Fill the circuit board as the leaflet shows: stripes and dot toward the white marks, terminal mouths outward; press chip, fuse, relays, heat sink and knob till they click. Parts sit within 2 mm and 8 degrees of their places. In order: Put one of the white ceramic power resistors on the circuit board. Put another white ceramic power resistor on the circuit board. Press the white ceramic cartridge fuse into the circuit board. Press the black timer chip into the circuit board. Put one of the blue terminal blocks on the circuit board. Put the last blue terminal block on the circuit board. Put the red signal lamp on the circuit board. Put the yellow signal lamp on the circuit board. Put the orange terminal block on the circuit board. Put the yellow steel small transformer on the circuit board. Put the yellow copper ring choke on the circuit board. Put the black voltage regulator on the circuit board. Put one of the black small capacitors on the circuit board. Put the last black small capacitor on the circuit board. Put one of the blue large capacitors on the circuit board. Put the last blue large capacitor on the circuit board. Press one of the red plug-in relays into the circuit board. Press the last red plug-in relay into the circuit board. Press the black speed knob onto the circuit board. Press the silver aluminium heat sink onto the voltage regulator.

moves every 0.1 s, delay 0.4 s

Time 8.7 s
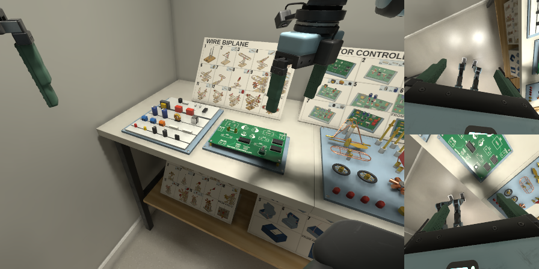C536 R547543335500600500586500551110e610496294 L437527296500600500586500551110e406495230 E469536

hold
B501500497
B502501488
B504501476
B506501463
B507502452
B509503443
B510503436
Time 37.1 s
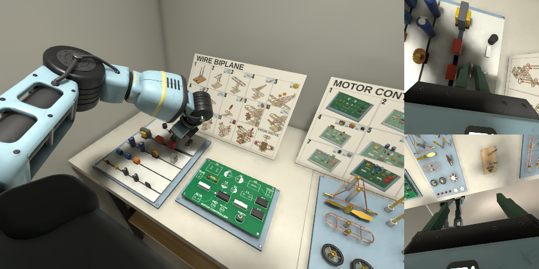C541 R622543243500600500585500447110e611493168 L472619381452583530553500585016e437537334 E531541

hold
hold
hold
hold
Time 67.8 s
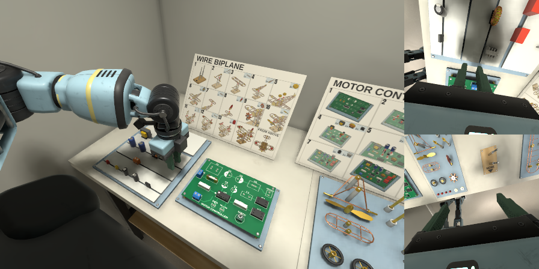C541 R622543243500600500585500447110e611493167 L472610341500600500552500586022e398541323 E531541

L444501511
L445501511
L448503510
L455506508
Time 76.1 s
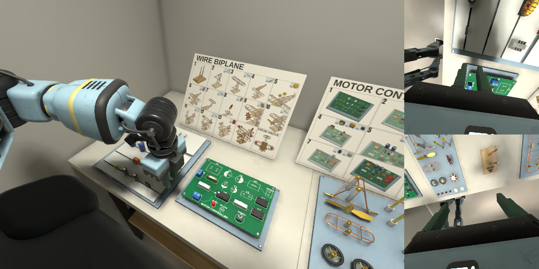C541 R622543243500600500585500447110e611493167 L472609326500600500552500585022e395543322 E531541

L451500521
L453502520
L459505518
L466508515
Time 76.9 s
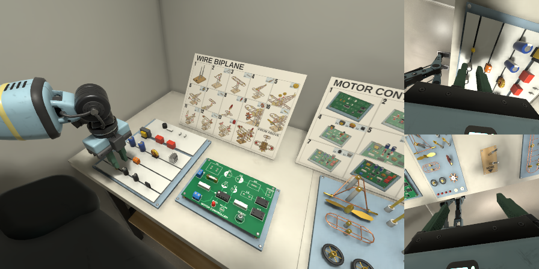C541 R622543243500600500585500447110e611493167 L432611343500600500552500586022e371545298 E531541

hold
hold
hold
L500504500
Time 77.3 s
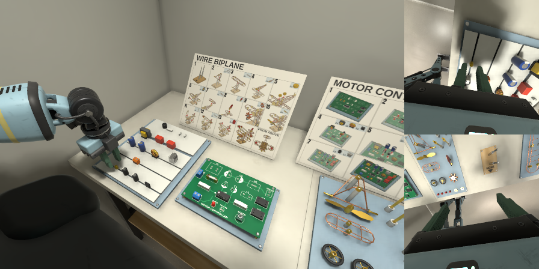C541 R622543243500600500585500447110e611493167 L428614345500600500552500585022e370545297 E531541

L500509500
L500512500
L500512500
L500509501
L500505500
L500502500
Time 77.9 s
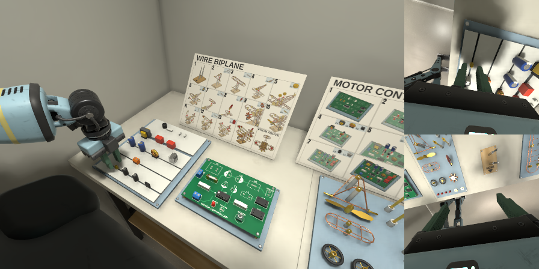C541 R622543243500600500585500447110e611493167 L428617345500600500552500585022e370545297 E531541

L500501500
hold
L500500500500500500485
hold
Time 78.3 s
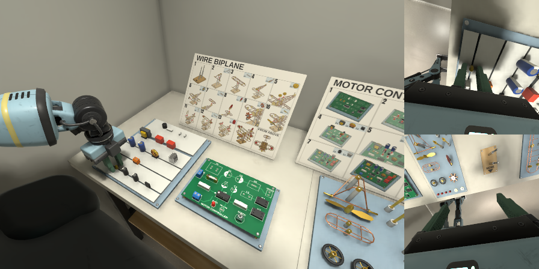C541 R622543243500600500585500447110e611493167 L429620345500600500552500585022e370545298 E531541

hold
hold
hold
L500500500500500500497
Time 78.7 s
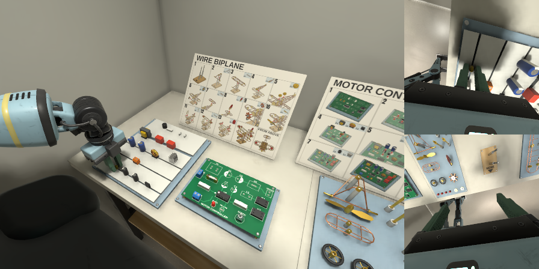C541 R622543243500600500585500447110e611493167 L428620345500600500552500585009e370545298 E531541

L500500500500500500497
L500500500500500500497
hold
L500499500
L500492500
L502483499
L510474496
L520470491
L535477485
L546488480
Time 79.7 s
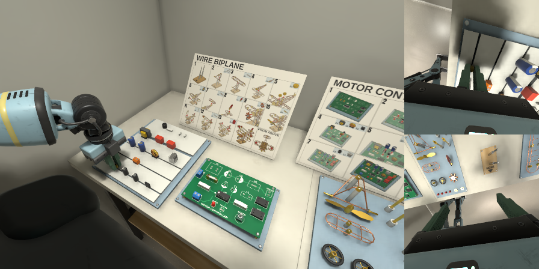C541 R622543243500600500585500447110e611493167 L429616345500600500552500585009e370545297 E531541

L551496477e524496531
L551500477e529494532
L552500478
L551501477
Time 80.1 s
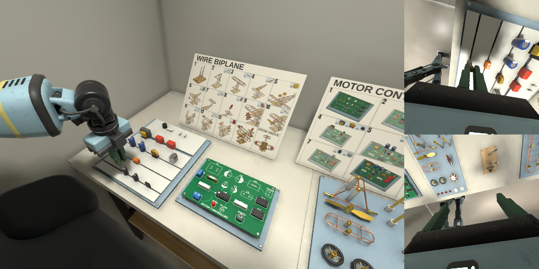C541 R622543243500600500585500447110e611493168 L443607339500600501552500585009e374545303 E531541

L552500477
L552500477e549496531
L552500477
L552500477
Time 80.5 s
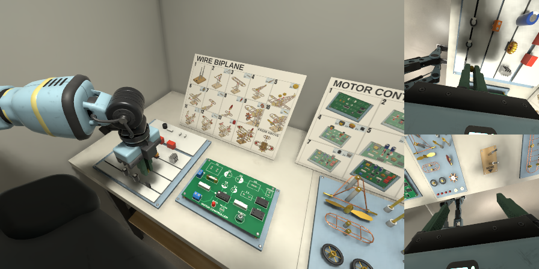C541 R622543243500600500585500447110e611493168 L465607329500600500552500585009e389543318 E531541

L552500477
L551500478
L549500479e557498509
L544501480
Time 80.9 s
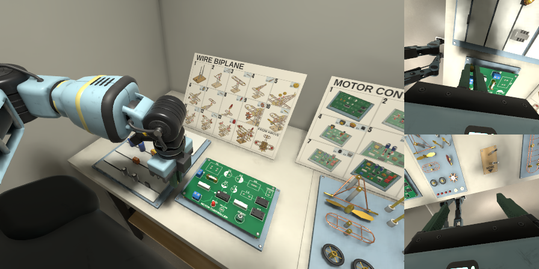C541 R622543243500600500585500447110e611493167 L487607318500600500552500585009e412542330 E531541

L531508486
L515517493
L505516498
L501511500
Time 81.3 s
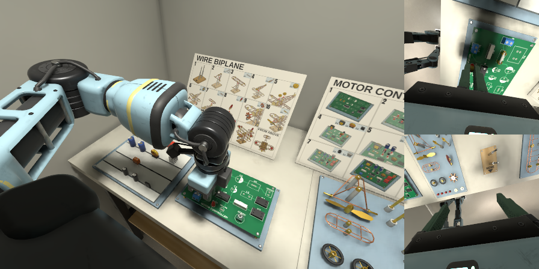C541 R622543243500600500585500447110e611493168 L509608310500600500552500586009e436542335 E531541

L499506500
hold
hold
hold
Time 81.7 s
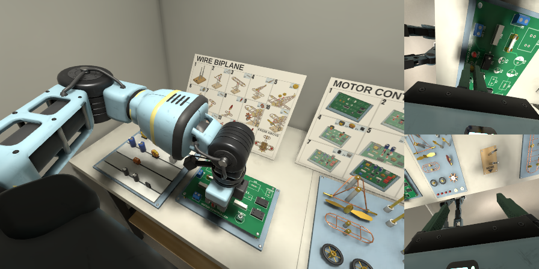C541 R622544243500600500585500447110e611493168 L513614307500600500552500585009e442546335 E531541

L500503500
L501506500
L501507500
L500506500
L499505500
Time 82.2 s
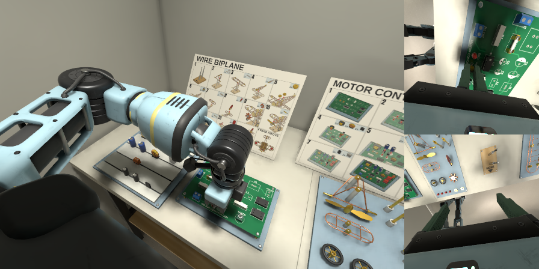C541 R622544243500600500585500447110e611493168 L513615308500600500552500585009e441547335 E531541

L500506500
hold
hold
hold
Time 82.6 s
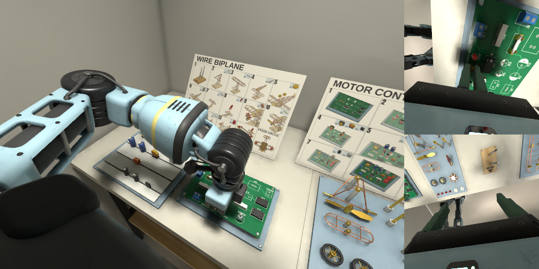C541 R622544243500600500585500447110e611493168 L513617308500600500552500585009e442548335 E531541

L500501500500500500507
hold
hold
hold
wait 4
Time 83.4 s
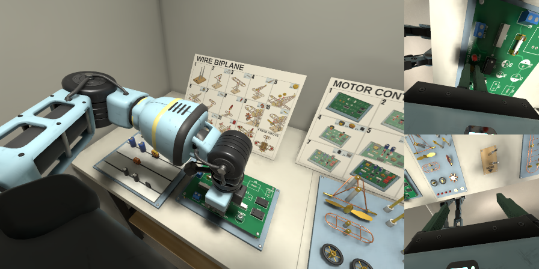C541 R622544243500600500585500447110e611493168 L513618308500600500552500585010e442548335 E531541

L500496500
L500490500
L496484503
L488480507
L477483514500500500510
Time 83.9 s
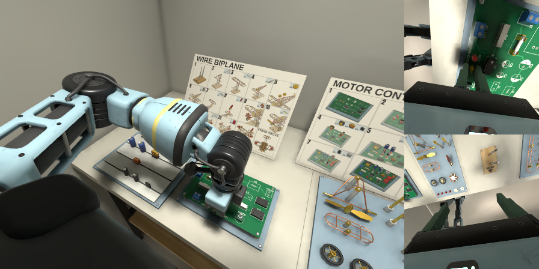C541 R622544243500600500585500447110e611493168 L513618308500600500552500585016e442548335 E531541

L465492522e458492497
L458498526e452495493
L456500528e449498490
L456500528e451499486
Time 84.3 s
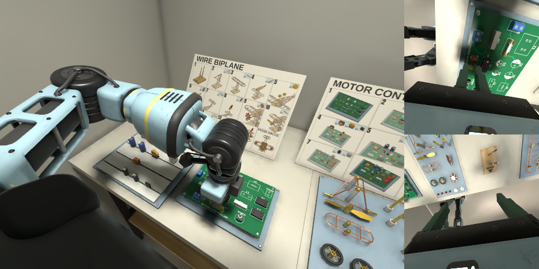C541 R622544243500600500585500447110e611493168 L508610311500600500552499585022e435544335 E531541

L456501527
L457499528
L456501527
L456500528
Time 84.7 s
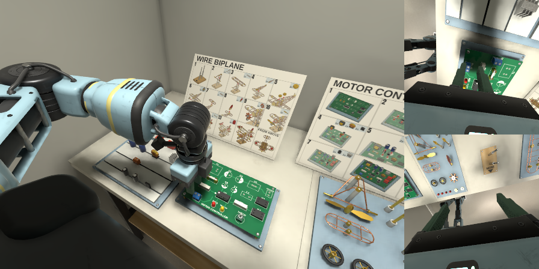C541 R622543243500600500585500447110e611493168 L489610322500600500552500586026e413543330 E531541

L456500528
L457500527
L457501527
L461503524
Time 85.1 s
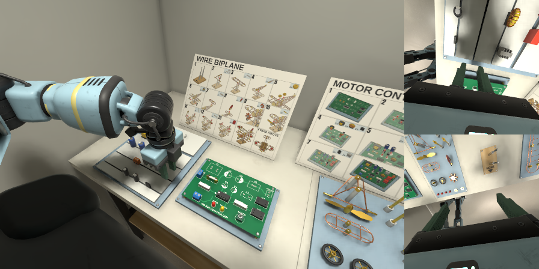C541 R622544243500600500585500447110e611493168 L470610335500600500552500585026e395544321 E531541

L467505521
L475507516
L483509511
L491508506
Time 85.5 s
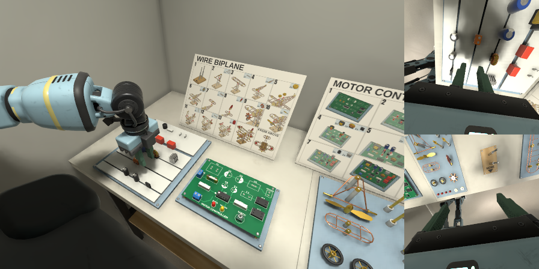C541 R622544243500600500585500447110e611493168 L452610346500600500552500585026e383545313 E531541

hold
hold
hold
hold
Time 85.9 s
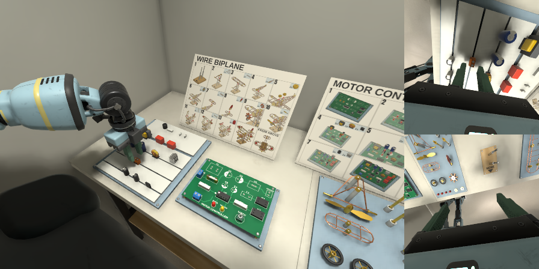C541 R622544243500600500585500447110e611493168 L444614351500600500552500585026e380545310 E531541

L500505500
L500509500
L500513500
L500514500
L500511500
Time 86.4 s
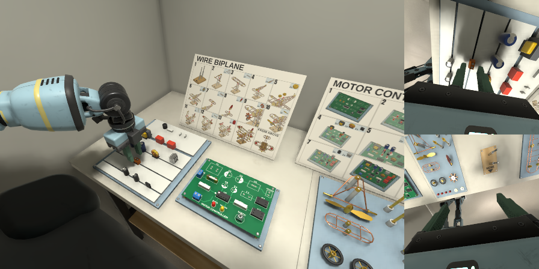C541 R622544243500600500585500447110e611493168 L444615351500600500552500585026e380546310 E531541

L500507500
hold
hold
L500500501500500500483
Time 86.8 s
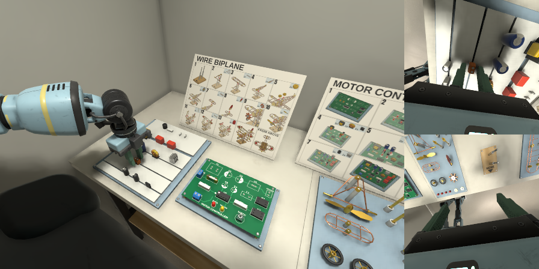C541 R622544243500600500585500447110e611493168 L444620351500600500552500585026e381547310 E531541

hold
hold
hold
hold
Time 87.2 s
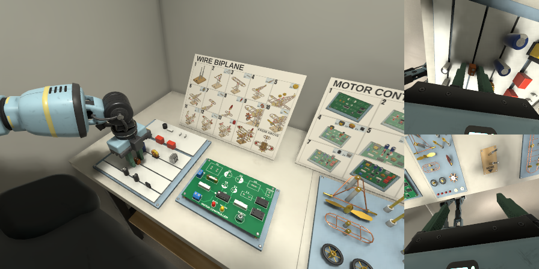C541 R622544243500600500585500447110e611493168 L444621351500600500552500585016e381547310 E531541

L500500500500500500495
L500500500500500500504
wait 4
L501491499500499500500
L504480498500498500500
L516472495500493500500e504492505
L530471491500487500500e513491513
L542479488500482500500e524493521
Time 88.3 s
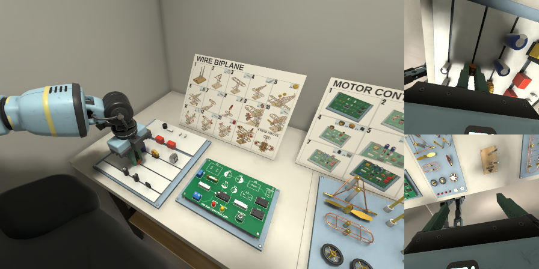C541 R622544243500600500585500447110e611493168 L444619351500600500551500586013e381547310 E531541

L549490485499479500500
L551496484499478500500
L551500484500478500500
L552500484500478499500
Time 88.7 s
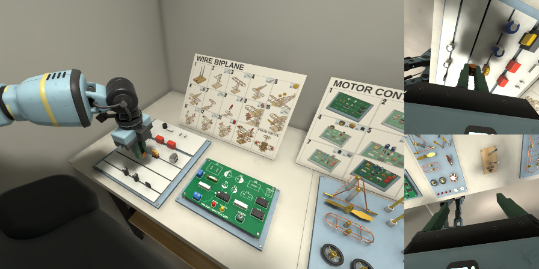C541 R622543243500600500585500447110e611493168 L455608348500600501536499593013e386543315 E531541

L552500484500477499500e544497521
L552500484500477500500e547496519
L552500484500477500500e548498516
L552501484500477499500e549500513
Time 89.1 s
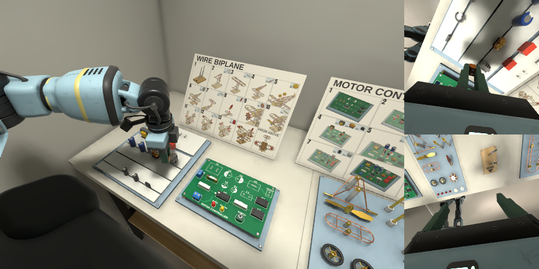C541 R622543243500600500585500447110e611493168 L478607341500600500504500600013e403543326 E531541

L552500485500477499500
L551499485500477500500
L551499484500478500500
L552500484500478500500
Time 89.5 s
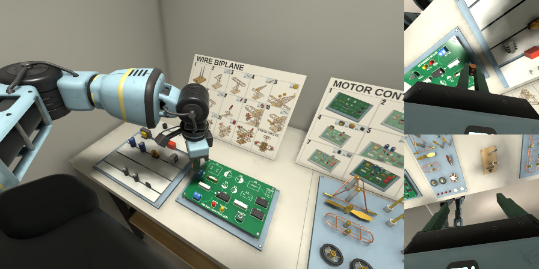C541 R622544243500600500585500447110e611493168 L500608334500600500470500595013e424542333 E531541

L552500484500477499500
L550502485500478499500e549500492
L547504486500480500500
L540508488501483500500
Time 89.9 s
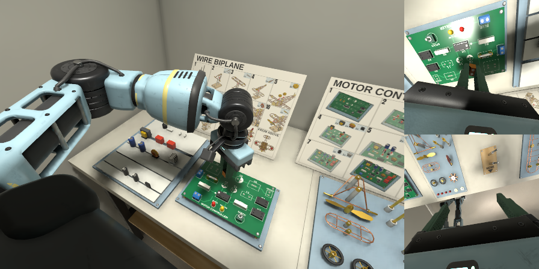C541 R622543243500600500585500447110e611493168 L523607327499600500440500580013e447543334 E531541

L530513490501486499500
L517513495500492499500
L506512498500497500500
L502507500
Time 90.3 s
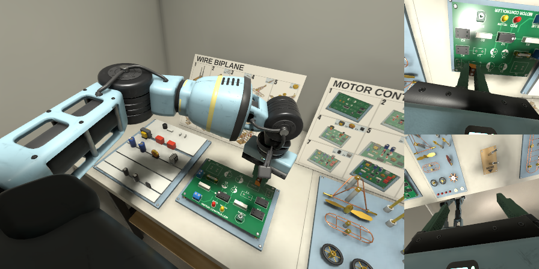C541 R622544243500600500585500447110e611493168 L541609322499600499420500561013e463543331 E531541

hold
L500500500
hold
hold
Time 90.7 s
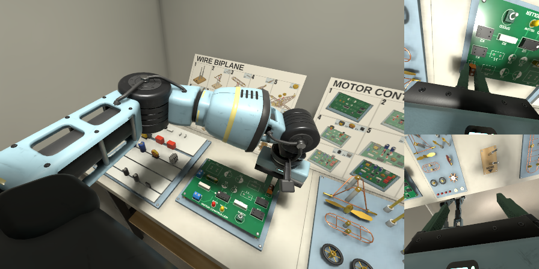C541 R622544243500600500585500447110e611493168 L548614319500600500415499552013e472547328 E531541

hold
L500503501
L500506501
L500507500
L500506500
L500505500
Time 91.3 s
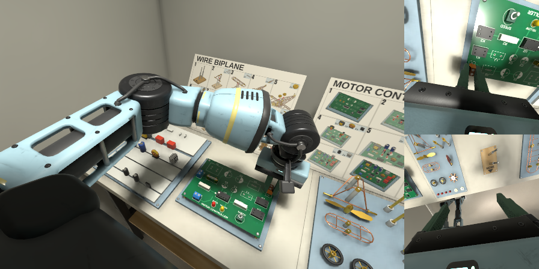C541 R622544243500600500585500447110e611493168 L548614319500600500415500552013e472547328 E531541

L500505500
hold
hold
L500501500500500500510
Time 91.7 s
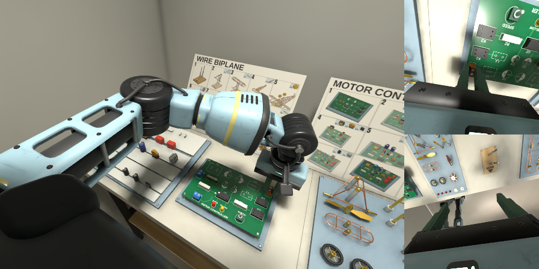C541 R622544243500600500585500447110e611493168 L548617320500600500415500552013e472549328 E531541

L500501500500500500507
hold
hold
L500499500
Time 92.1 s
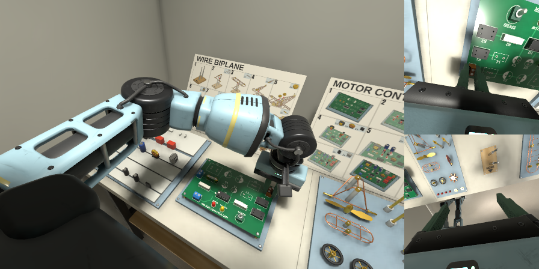C541 R622544243500600500585500447110e611493168 L548618320500600500415500552014e472549328 E531541

L500492500
L498484502
L487480508500505500500
L475481516500511500524
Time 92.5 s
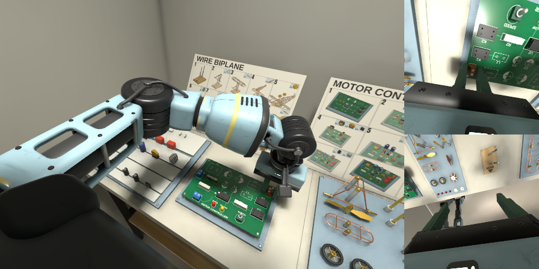C541 R622544243500600500585500447110e611493168 L548618320500600500415500552020e472549328 E531541

L464487523500516500500
L458495527500518500500
L455499528499519500500
L455499529500520500500
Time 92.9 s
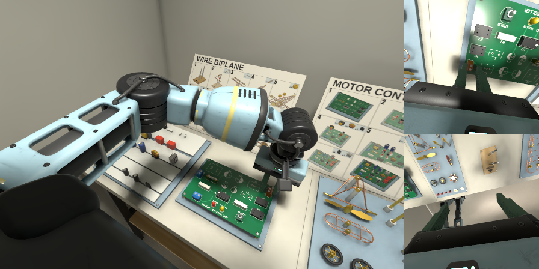C541 R622544243500600500585500447110e611493168 L544612322500600500417500556020e466545331 E531541

L455500529500520500500e457496503
L455500529500520501500
L455500529500519501500
L455501529500519500500
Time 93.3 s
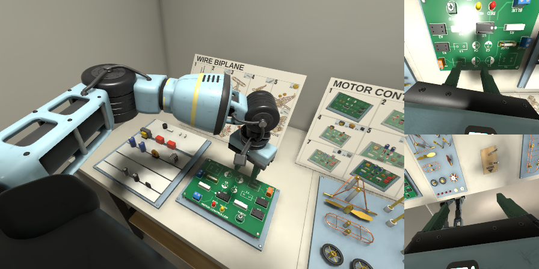C541 R622544243500600500585500447110e611493168 L526609334500600500436500577044e447544334 E531541

L456500528500520500500
L456499528500520500500
L455500529500520500500
L455500529500520500500
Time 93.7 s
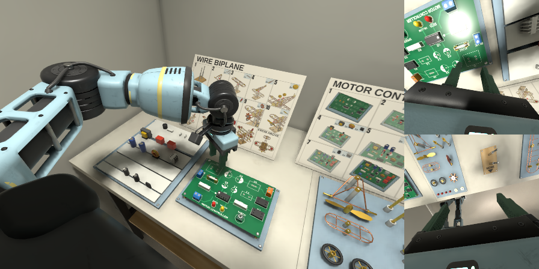C541 R623544243500600500585500447110e611493168 L506609346500600500461500592044e428544334 E531541

L455500529500520501500e472497491
L455500528501520501500e475497491
L456500528501520500500e478499491
L456499529500519500500
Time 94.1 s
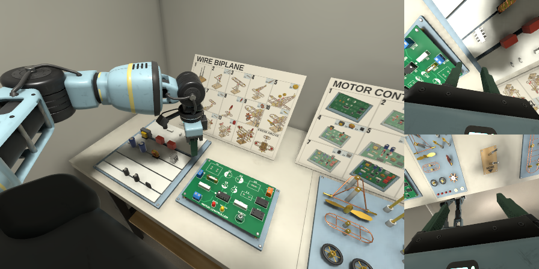C541 R623544243500600500585500447110e611493168 L487609359500600500490500599044e414544331 E531541

L456501528500519500500
L457501527500519500500
L462501524500517500500
L468501521500514501500
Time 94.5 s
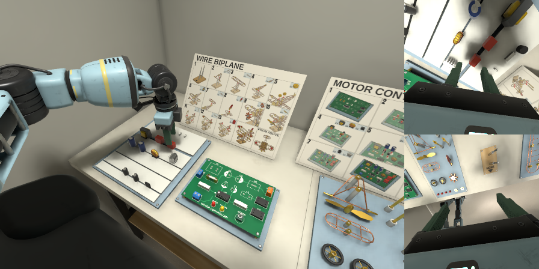C541 R622543243500600500585500447110e611493168 L467609371500600500519500598044e404543327 E531541

L477502515501511501500
L485502510501508500500
L492502505
hold
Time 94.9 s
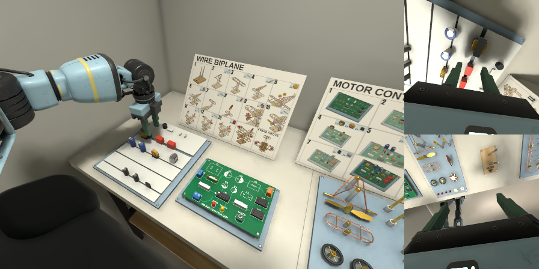C541 R622544243500600500585500447110e611493168 L450609382500600500544500590044e400544324 E531541

hold
hold
L500504500
L500510500
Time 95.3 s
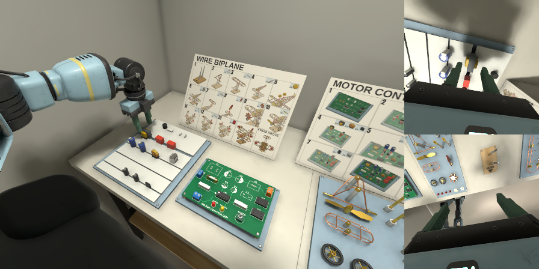C541 R622544243500600500585500447110e611493168 L444610386500600500552500585044e399545324 E531541

L500517500
L500519501
L500516500
L501510500
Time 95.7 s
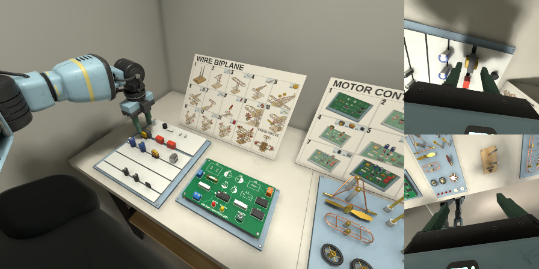C541 R622544243500600500585500447110e611493168 L444612386500600500552500586044e399546324 E531541

hold
L500501500
L500500500500500500482
hold
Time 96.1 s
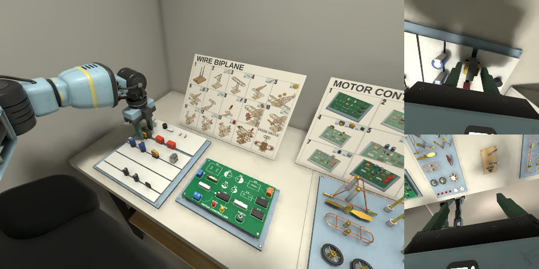C541 R622544243500600500585500447110e611493168 L444619386500600500552500586044e400548325 E531541

hold
hold
hold
L500500500500500500493
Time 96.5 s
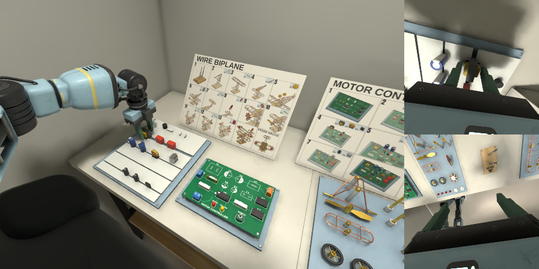C541 R622544243500600500585500447110e611493168 L444619386500600500552500586032e400548325 E531541

hold
L500500500500500500504
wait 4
L500493500
L501485500
L504474498
L509469493e498488500
L523476484e501488501
L537489474
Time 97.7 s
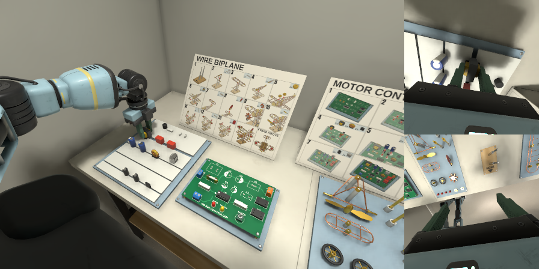C541 R622544243500600500585500447110e611493168 L444617386500600500552500586031e400547324 E531541

L545496471
L545500470
L545500470
L544500470
